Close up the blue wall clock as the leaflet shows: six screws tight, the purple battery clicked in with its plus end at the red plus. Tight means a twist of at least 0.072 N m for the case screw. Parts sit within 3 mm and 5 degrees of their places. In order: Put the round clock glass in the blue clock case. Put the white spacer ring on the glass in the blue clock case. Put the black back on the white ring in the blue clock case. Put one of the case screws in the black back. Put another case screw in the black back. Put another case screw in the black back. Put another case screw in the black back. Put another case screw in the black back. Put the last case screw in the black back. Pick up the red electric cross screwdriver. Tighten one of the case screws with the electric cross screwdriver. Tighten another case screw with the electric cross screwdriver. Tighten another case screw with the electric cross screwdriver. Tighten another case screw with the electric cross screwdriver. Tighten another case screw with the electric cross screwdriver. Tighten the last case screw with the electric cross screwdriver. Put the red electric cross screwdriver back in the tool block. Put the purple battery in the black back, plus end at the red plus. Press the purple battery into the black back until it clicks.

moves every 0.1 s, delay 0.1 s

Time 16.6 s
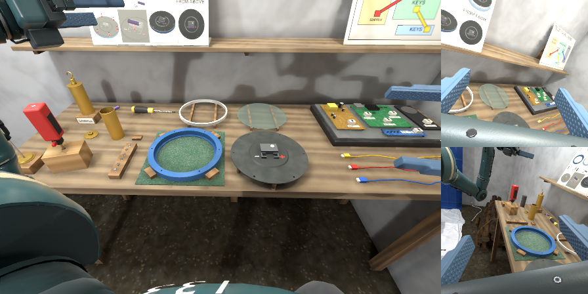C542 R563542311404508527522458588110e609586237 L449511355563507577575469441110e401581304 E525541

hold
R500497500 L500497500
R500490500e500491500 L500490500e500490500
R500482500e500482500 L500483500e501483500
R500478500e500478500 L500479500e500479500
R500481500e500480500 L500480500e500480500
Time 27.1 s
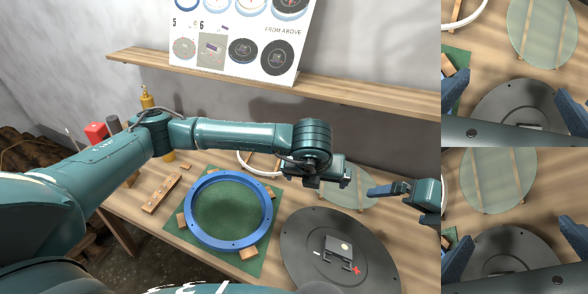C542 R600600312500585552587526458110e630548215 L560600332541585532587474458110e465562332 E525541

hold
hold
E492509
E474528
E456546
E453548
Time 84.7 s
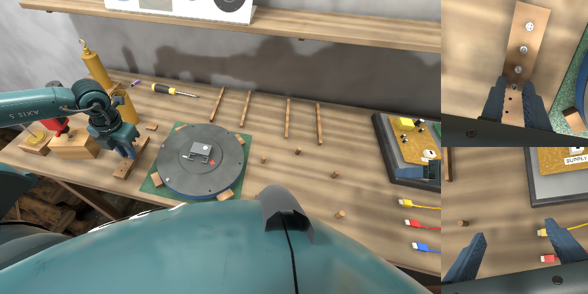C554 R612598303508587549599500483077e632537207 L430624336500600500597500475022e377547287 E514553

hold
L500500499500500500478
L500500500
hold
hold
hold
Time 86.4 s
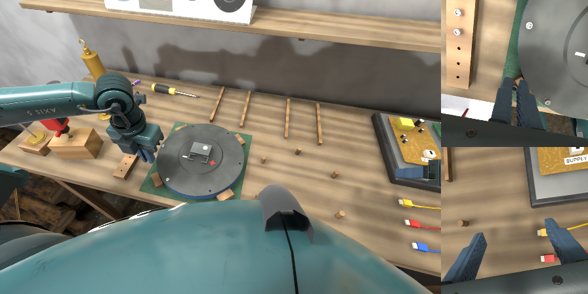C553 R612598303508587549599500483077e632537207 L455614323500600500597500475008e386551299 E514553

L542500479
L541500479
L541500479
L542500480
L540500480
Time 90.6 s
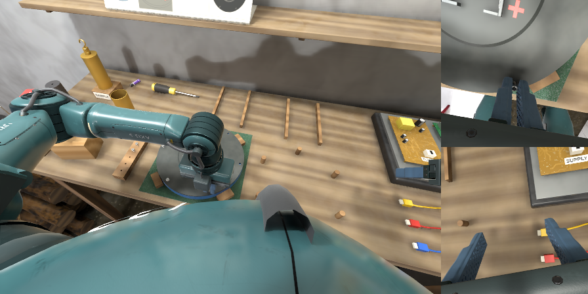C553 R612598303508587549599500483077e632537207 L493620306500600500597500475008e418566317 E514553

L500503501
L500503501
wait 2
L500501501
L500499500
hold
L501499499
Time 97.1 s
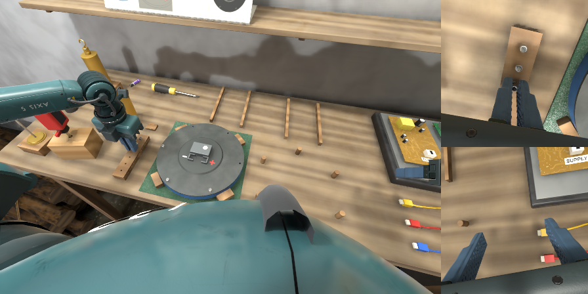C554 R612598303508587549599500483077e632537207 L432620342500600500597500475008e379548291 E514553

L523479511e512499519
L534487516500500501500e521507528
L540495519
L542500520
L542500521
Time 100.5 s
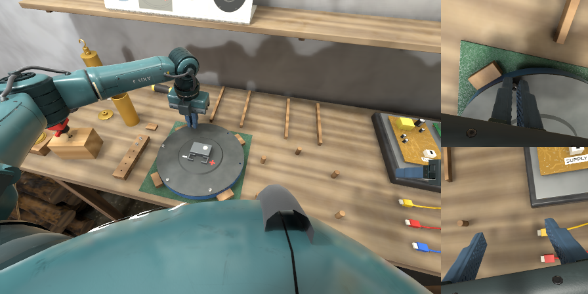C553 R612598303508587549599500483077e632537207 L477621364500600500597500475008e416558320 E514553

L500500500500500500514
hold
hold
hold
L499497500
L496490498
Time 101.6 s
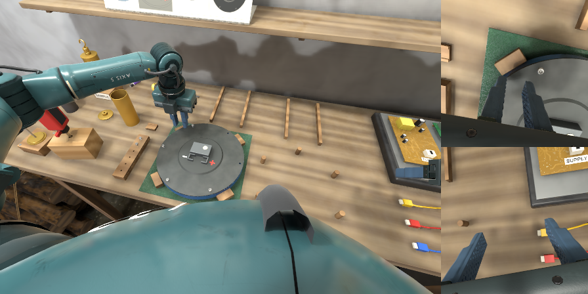C553 R612598303508587549599500483077e632537207 L463616359500600500597500475022e401555312 E514553

L454500481
L454500482
L455501483
L463503485
L475508490
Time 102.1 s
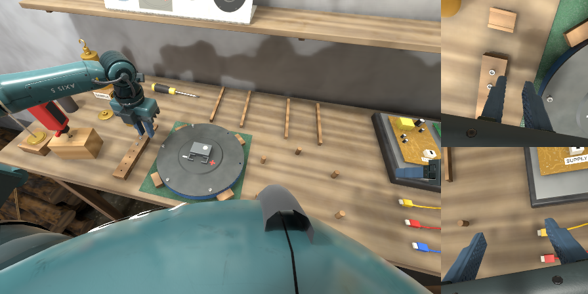C553 R612598303508587549599500483077e632537207 L438616349500600500597500475022e383550296 E514553

L488510495
L495507498
L499502500
hold
hold
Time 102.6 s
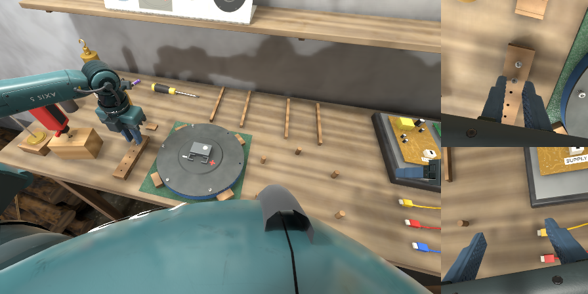C553 R612598303508587549599500483077e632537207 L433619347500600500597500475022e382549294 E514553

L500505500
L500509500
L500511500500500499500
L500509500
L500505500
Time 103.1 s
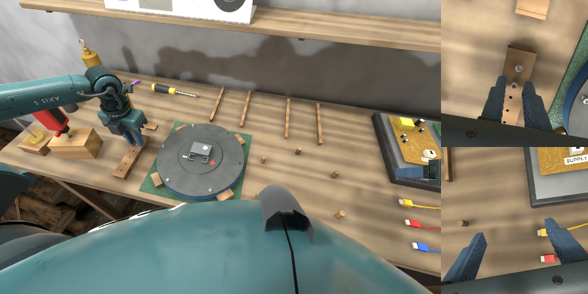C553 R612598303508587549599500483077e632537207 L433623347500600500597500475022e382551294 E514553

hold
hold
L500500500500500500478
hold
hold
hold
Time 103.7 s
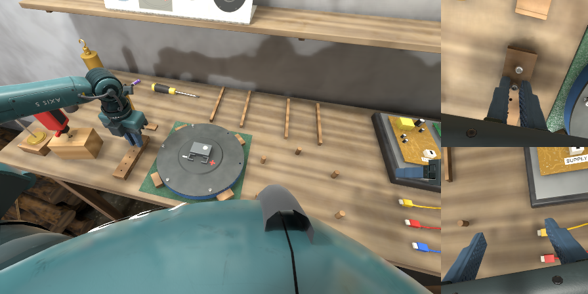C553 R612598303508587549599500483077e632537207 L433624347500600500597500475009e382551294 E514553

hold
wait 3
L500490500
L501479500
L505471499
L512469497
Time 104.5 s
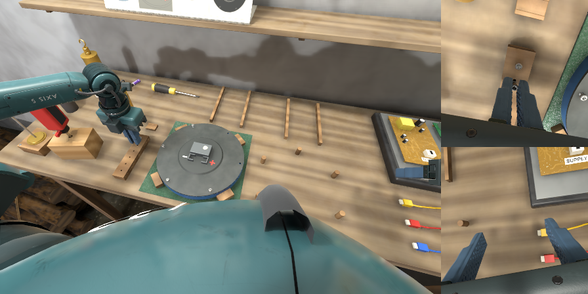C553 R612598303508587549599500483077e632537207 L434618347500600500597500475008e382549294 E514553

L526478493
L538491489
L544498488e519506522
L545500488
L545500488
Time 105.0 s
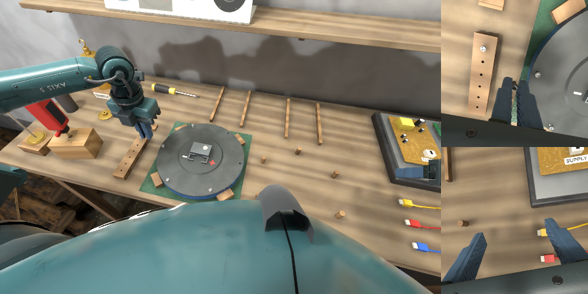C554 R612598303508587549599500483077e632537207 L451610342500600500597500475008e389551303 E514553

L546500488
L545500488500500500500
L545500488
L545500488
L545500489
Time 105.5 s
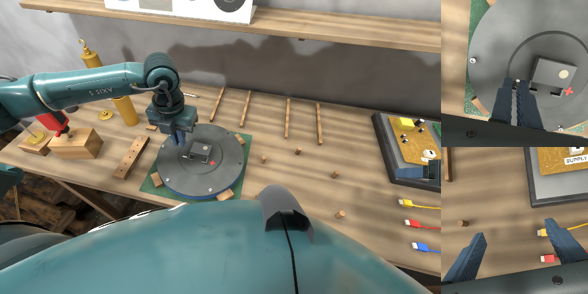C553 R612598303508587549599500483077e632537207 L476610335500600500597500475008e406557315 E514553

L546500489
L545500488e541503517
L545500488e541503514
L544501488
L541504489
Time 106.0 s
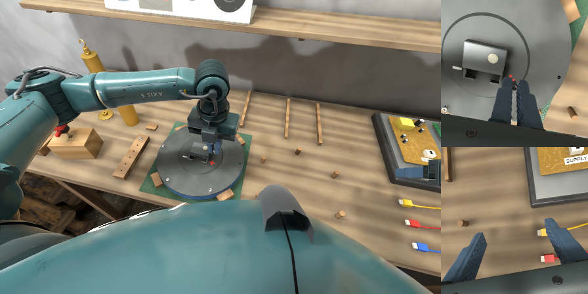C553 R612598303508587549599500483077e632537207 L501610329500600500597500475008e428560323 E514553

L536508491
L522513494
L509516497
L502511500
hold
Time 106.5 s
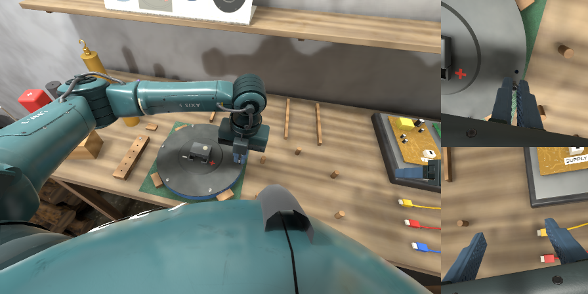C553 R612599303508587549599500483077e632537207 L513616325500600500597500475008e438564323 E514553

L500500500
hold
hold
L500501502
L501503503
L501504503
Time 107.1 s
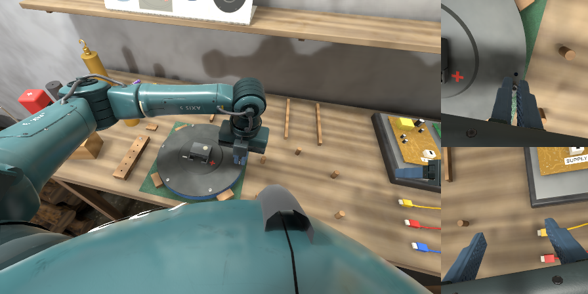C553 R612599303508587549599500483077e632537207 L513617326500600500597500475008e438564323 E514553

L501505503
L501505502
L501506501
L500506500
L500506500
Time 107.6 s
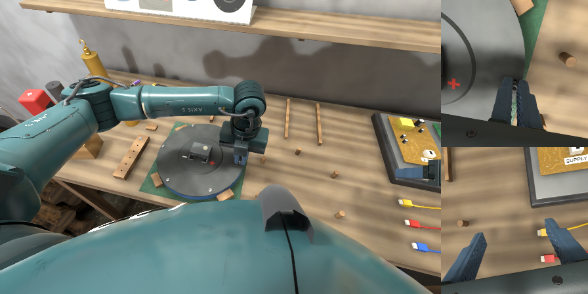C553 R612599303508587549599500483077e632537207 L514620327500600500597500475008e439565323 E514553

L500505500
L499506499
hold
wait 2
L500500500500500500500
hold
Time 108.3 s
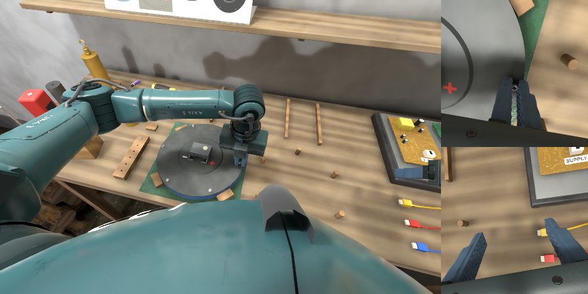C553 R612599303508587549599500483077e632537207 L514621327501600500597499475008e439565322 E514553

hold
hold
L500500500500500500515
L500500500500500500514
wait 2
L500497500
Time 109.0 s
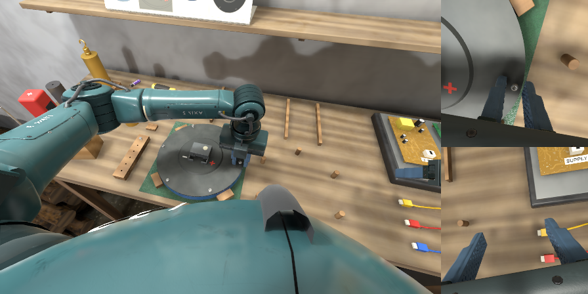C553 R612599303508587549599500483077e632537207 L514621327501600500597499475022e439566322 E514553

L499488500
L493481502
L479481506500500501500
L465485511
L457492514
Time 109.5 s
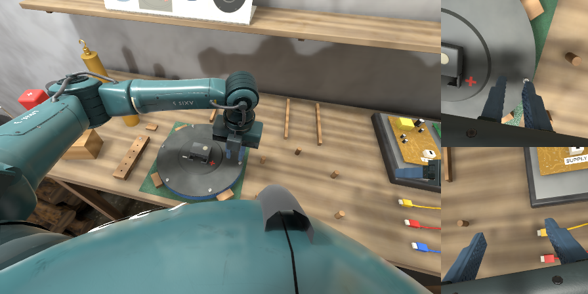C553 R612599303508587549599500483077e632537207 L506613330500600500597500475022e431561323 E514553

L453498515
L453501514
L454501514
L454500515
L452500516
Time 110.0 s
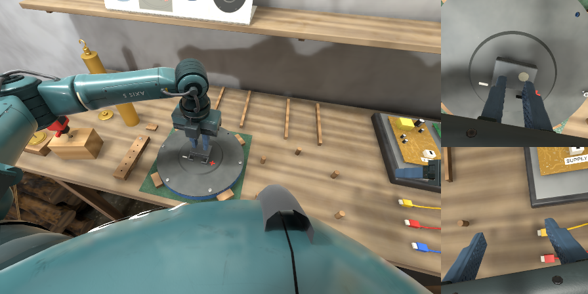C553 R612599303508587549599500483077e632537207 L480613338500600500597500475022e408558316 E514553

L453500515
L453500515
L454500515
L453501515
L453500515
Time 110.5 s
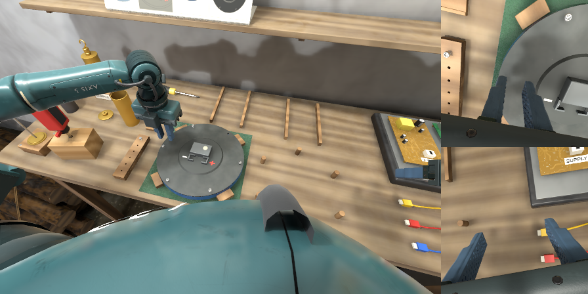C553 R612599303508587549599500483077e632537207 L455613346500600500597500475022e392553305 E514553

L454502515
L458506513
L466511511
L481516506
L493516503
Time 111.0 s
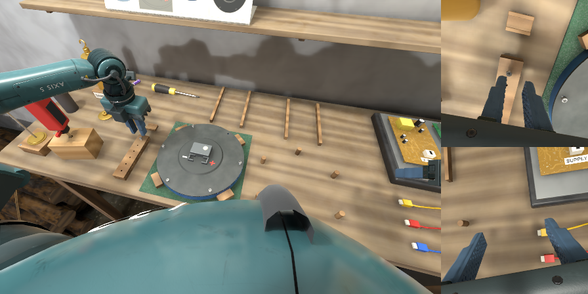C553 R612598303508587549599500483077e632537207 L435617353500600500597500475022e385551298 E514553

L499509501
hold
hold
L500505499
L500509499499500500500
L500511500
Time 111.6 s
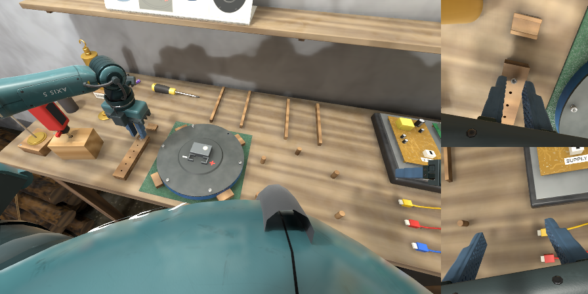C553 R612599303508587549599500483077e632537207 L435621353500600500597500475022e385552298 E514553

L500509500500500499500
L500505500
hold
hold
L500500500500500500478
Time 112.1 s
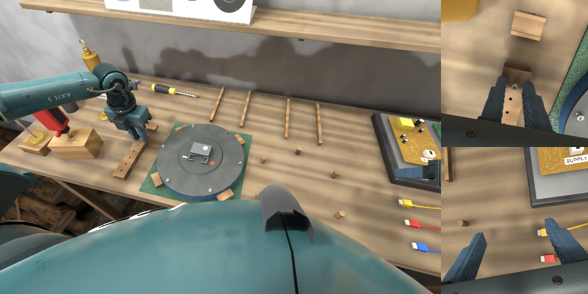C553 R612599303508587549599500483077e632537207 L435624353500600500597500475022e385553298 E514553

hold
hold
hold
hold
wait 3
L500490500
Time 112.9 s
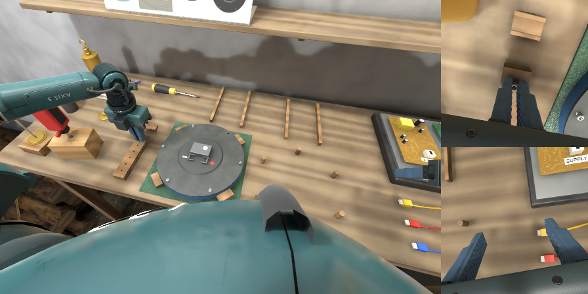C553 R612599303508587549599500483077e632537207 L434624353500600500597500475008e385553298 E514553

L501480500
L505471500e499489502
L511468500
L525478501
L539491501
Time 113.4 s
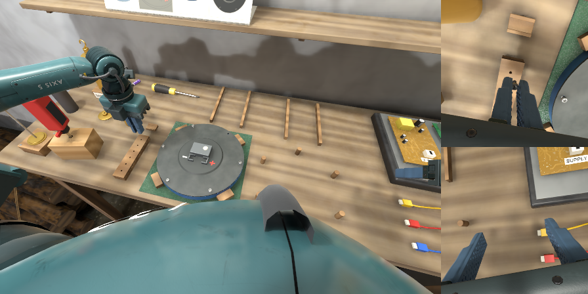C553 R612599303508587549599500483077e632537207 L438611353501600500597499475008e387549300 E514553

L545498502
L546499502
L546500501
L546501501
L545501501
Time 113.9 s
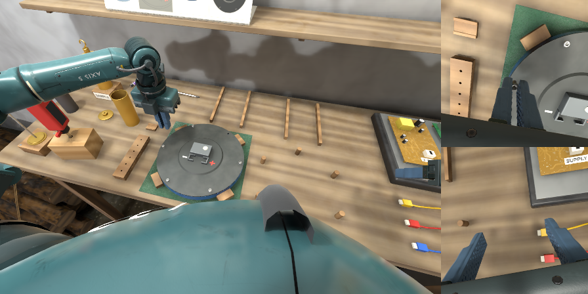C553 R612599303508587549599500483077e632537207 L463610353500600499597499475008e402554313 E514553

L546500501
L546499502501500500500
L546499502
L546500501e539500515
L545501501
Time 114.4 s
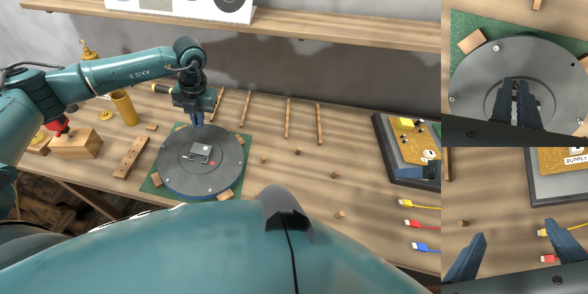C553 R612599303508587549599500483077e632537207 L488610354500600500597500475008e422556322 E514553

L541504501
L536509501
L523514501
L509516500
L501510500
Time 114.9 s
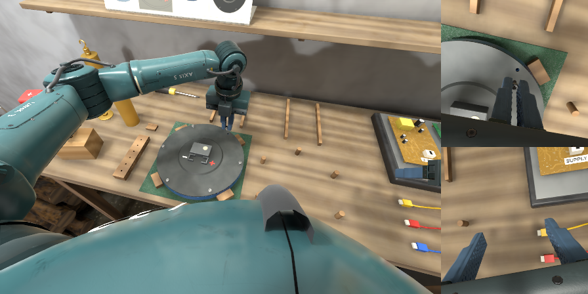C553 R612599303508587549599500483077e632537207 L505615354500600500597500475008e436559325 E514553

hold
hold
L500500500
L500501501
L501503503
L501504503
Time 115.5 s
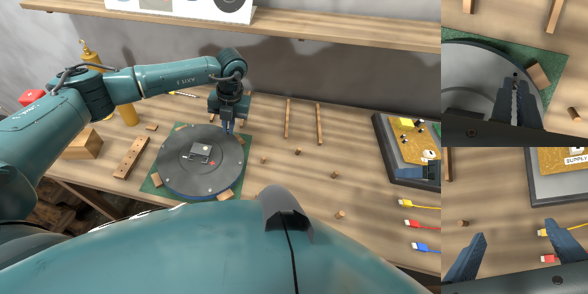C553 R612599303508587549599500483077e632537207 L506617355500600500597499475008e437559324 E514553

L501504503
L500504502
L500504501
L500505501
L500505500
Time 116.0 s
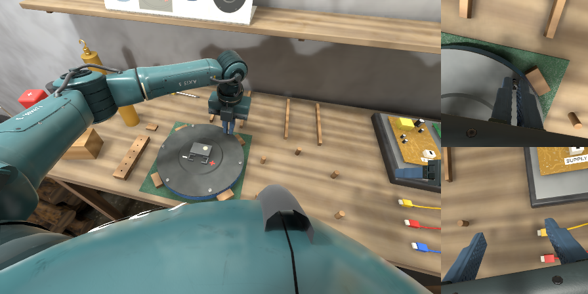C553 R612599303508587549599500483077e632537207 L506619356500600500597499475008e438560324 E514553

L500505500
L500505500
L500506500
L500505500
L501504499
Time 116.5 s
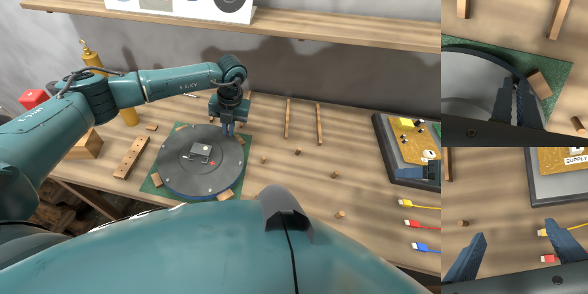C553 R612599303508587549599500483077e632538207 L506621356500600500597500475008e438561324 E514553

hold
hold
L500500500
hold
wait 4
L501500500500500500514
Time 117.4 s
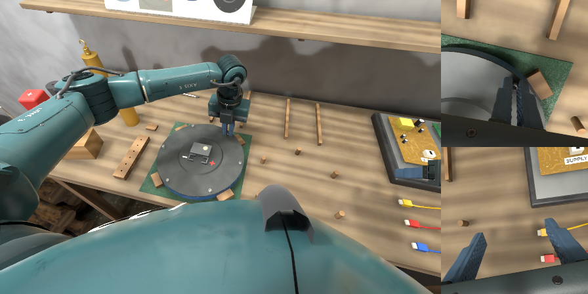C553 R612599303508587549599500483077e632537207 L506621356500600500597500475008e438561324 E514553

hold
hold
L500500500
L500495500
L499485500
